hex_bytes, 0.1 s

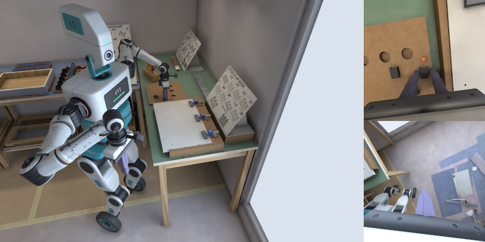R -222 748 587, 0 100 0, -36 0 -93, 0. L -119 1011 1489, 0 100 0, 21 0 -98, 39. Base. Camera 1028, 1 64 77, 100 -1 0

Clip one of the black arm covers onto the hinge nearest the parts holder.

800800800800800800FFF8037FD805800800800FFF800800800
